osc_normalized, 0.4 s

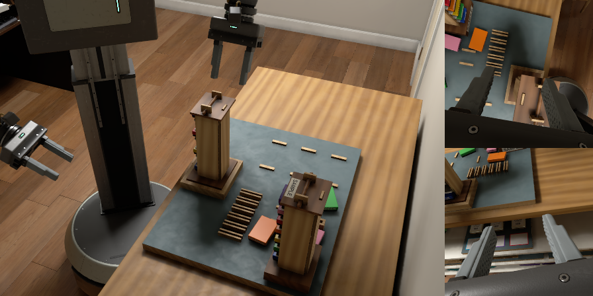R 491 -117 1011, 45 76 -48, 86 -51 0, 56. L 510 284 1204, 33 -26 -91, -62 -79 0, 57. Base. Camera 1387 43 1756, -74 19 -64, 25 97 0

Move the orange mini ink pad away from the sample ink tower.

[0.003, 0.005, 0.001, 0.000, 0.000, 0.000, -0.02, -0.004, 0.004, 0.001, 0.000, 0.000, 0.000, -0.04, 0.001, 0.000, -0.168]
